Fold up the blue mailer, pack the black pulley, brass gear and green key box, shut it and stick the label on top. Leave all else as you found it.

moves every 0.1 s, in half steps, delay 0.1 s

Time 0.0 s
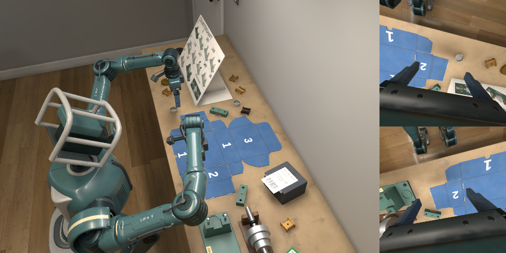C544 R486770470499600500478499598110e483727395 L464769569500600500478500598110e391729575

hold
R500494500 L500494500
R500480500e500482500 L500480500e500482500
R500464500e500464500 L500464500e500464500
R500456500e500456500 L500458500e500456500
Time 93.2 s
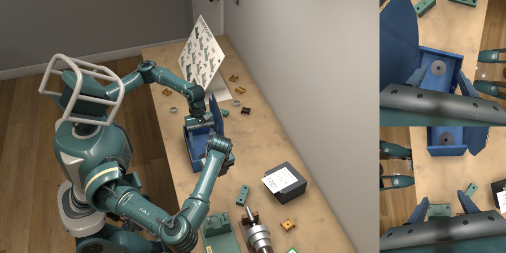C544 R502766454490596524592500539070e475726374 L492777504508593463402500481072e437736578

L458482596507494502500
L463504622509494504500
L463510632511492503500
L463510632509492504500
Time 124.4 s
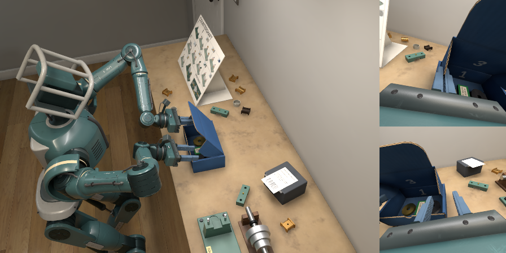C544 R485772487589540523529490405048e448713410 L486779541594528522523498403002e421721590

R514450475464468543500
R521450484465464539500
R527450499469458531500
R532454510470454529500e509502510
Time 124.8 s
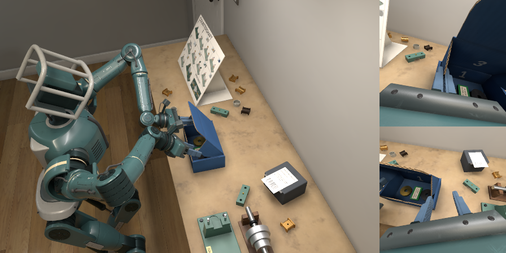C544 R487761481566570526555478419048e433701397 L486779541593528522523498403002e421721590

R535454513468452527500e536528519
R536456519465446530500e558536544
R536454527463440531500e560522577
R530460544465438530500e552504608
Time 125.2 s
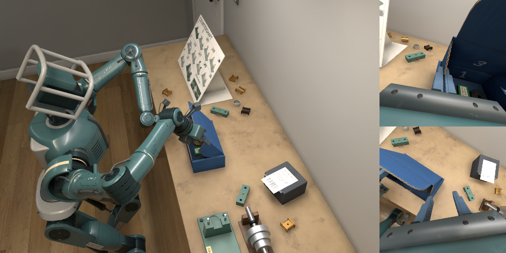C544 R496750485536589526586478454048e442705407 L486779541593528522523498403002e421721590

R523470560468440527500
R514482575471446524500
R506494583476452519500
R498504585479458516500
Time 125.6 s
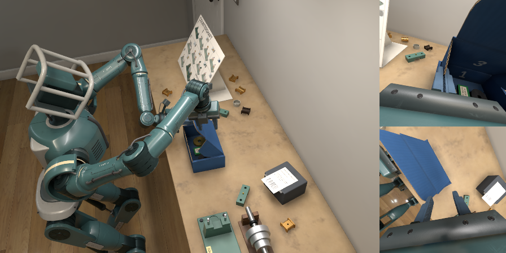C544 R500744496511598516599490493048e449705429 L486779541593528522523498403002e421721590

R492516571486470510500
R487526551491482506500
R482534526497492503500
R475538509
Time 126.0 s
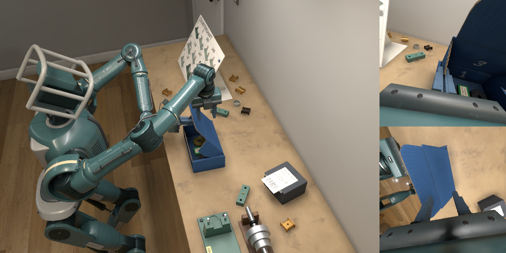C544 R497748511499600506598500518048e449710453 L486779541594528521523498403002e421721590

R473538499499500498500
R474542497
R485552500
R498558501
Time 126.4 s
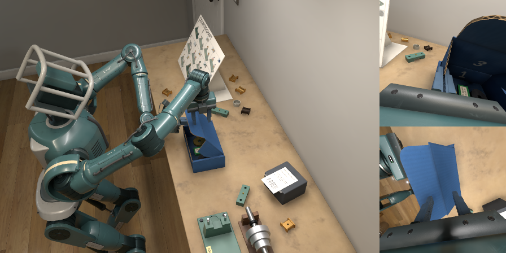C544 R492756512499600505598500519048e451711446 L486779541594527522523498403002e421721589

R513556503
R520552505
R516534504
hold
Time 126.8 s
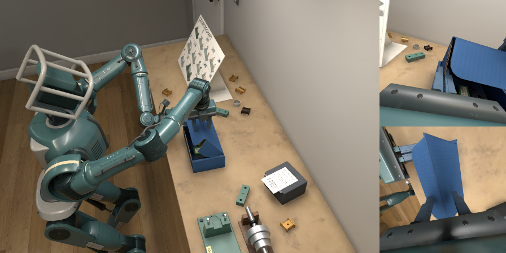C544 R493764512499600505598500519048e453715447 L486779541594528522523498403002e421721589

hold
R504506499502500499483 L499500498498500499520
hold
hold
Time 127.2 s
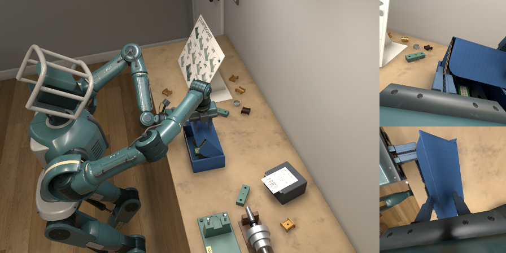C544 R493766513498600505598501519042e453716447 L486778541594528522523497403008e421721590

R504502499499502498500
hold
L480496501504506501500e492482500
L448490500511514501500e481444493
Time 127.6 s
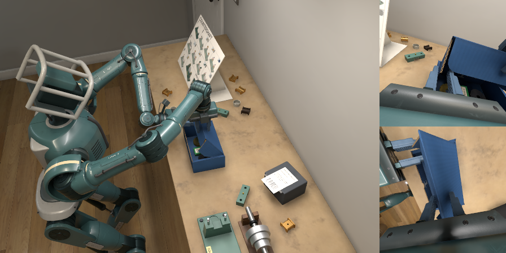C544 R494766513499600505598500519032e453716447 L486779541594528521523497403022e421721590

L434482510506514507500e462428504
R499500498 L441480528495510512500e439450543
R495508497500500494500e497486482 L461480554483504521500e406486596
R484518496503502481500 L481480574475500530500e377512620
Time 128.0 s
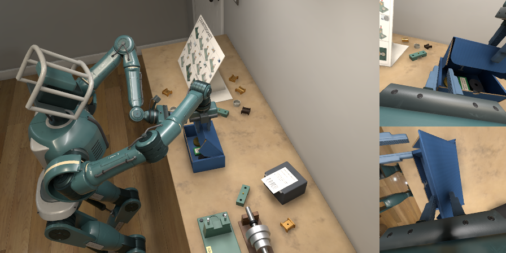C544 R494766513499600505598500519032e453716447 L475775543594531514515500401022e413710593

R478526496505502472500 L495480582475504536500e361530614
R478528496504502470500 L506480577483514538500e372530585
R482528496505502472500 L513480571492522538500e400518550
R484526496505502474500 L515480564497528534500e429510528
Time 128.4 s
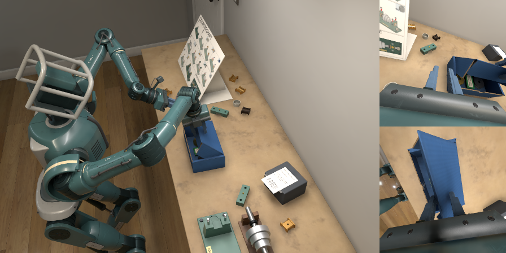C544 R490771512520598508596479517033e451709436 L473771561582558501511487401022e381715617

R489526497505502474500 L518482557500530531500e459510515
R491524498505502474500 L518482557503530532500e484514511
R491528498505502472500 L512486544503526526500e498516507
R491534498506502467500 L506494521502516514500
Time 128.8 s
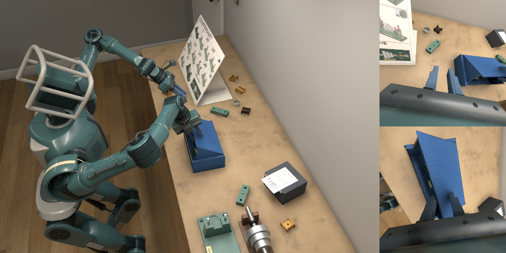C544 R487775511537592512591461515032e450707433 L476767572567573487496486401022e376717619

R491532498506502469500
R496518499 L499500498501500502500
hold
hold
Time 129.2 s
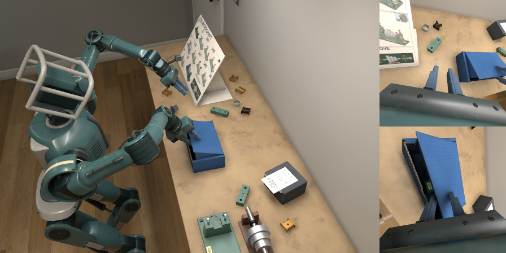C544 R485780511555582515582444513033e448704434 L476766575561577483490486401022e376718619

R493506498496500522513
R484510496493498541500
R484512496491498552500
R491514496490498555500
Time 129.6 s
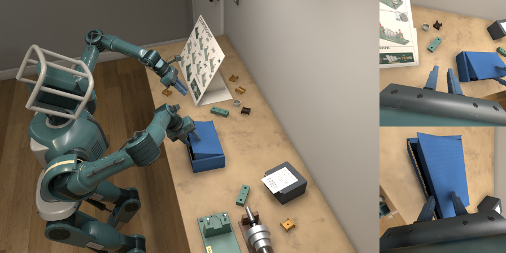C544 R483781511539591512590460515046e450708434 L476766575561577483490486401022e376718619

R493518498490496555500
R493524498491496552500
R496528499495498541500
R498528501497498528500
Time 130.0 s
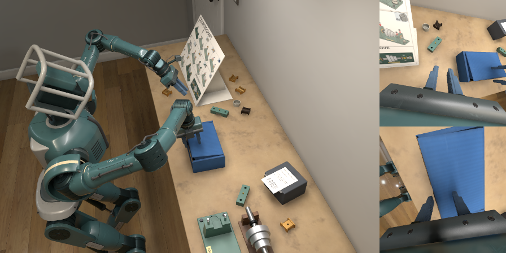C544 R482785510503600505598496518046e455718438 L476766575561577483490486401022e376718619

R500518500497498513500
hold
hold
R501474498501504504485 L516508467492496523500e551488480
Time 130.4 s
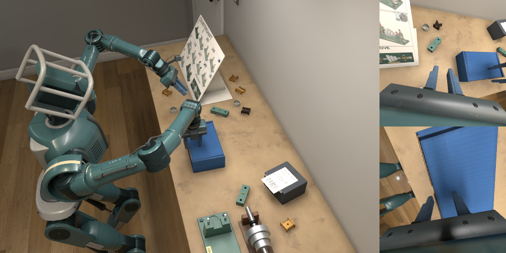C544 R482786510495600504598504519045e455719439 L476766575562577483490486401022e377718619

R506440492504510505500 L529514432482492548500e603472451
R524438475514532507500 L536514410479490560500e624470431
R538462457523558508500 L531510407479490562500
R551480445528574511500 L531510407479490560500
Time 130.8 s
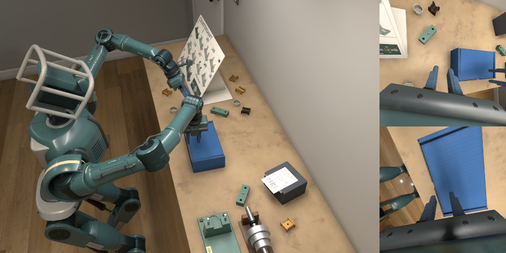C544 R484778508493599508599506509031e454716436 L481768564540589477500475403022e393714611

R555488444528578513500 L529508415480492555500
R558490441528580513500e486508419 L519504447487494535500
R558490441528578513500e481508422 L507500481
R558488441530578511500e478508425
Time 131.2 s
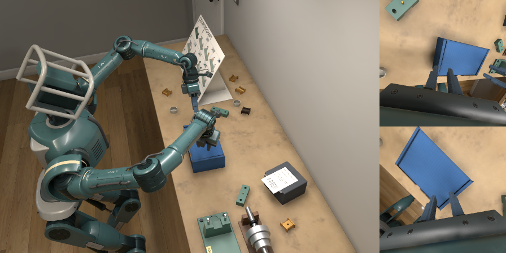C544 R496774496496595532588518456030e453718418 L487770547506594467517466408022e414715595

R560490440530580511500
R562492438528580511500 L501500502500500500500
R562490438528580513500
R563488435528580513500
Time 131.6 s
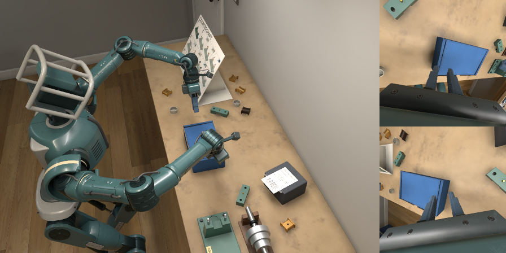C544 R509772483512586549549538421030e448720403 L487770547506594466518466408022e414715595

R563488433528580511500 L500500500
R564490431528580511500e475490468
R564490431530580511500e480484479
R566490428530582512500e485492483
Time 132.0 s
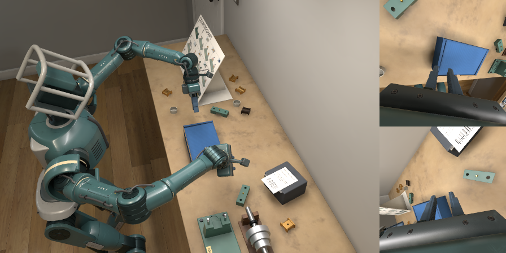C544 R522770469535578553496557418030e443720395 L487770547506594466518466408022e414715595

R564492429528582513500e492504488
R563492427528582513500e498508492
R558492430528576511500e501508498
R535494455518548505500
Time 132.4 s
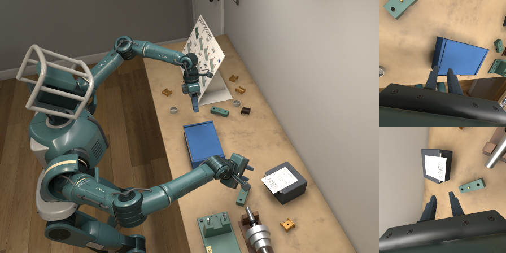C544 R537767452558571539445570454030e441721392 L487770547506594466518466408022e414715595

R512498484507518502500
hold
hold
hold
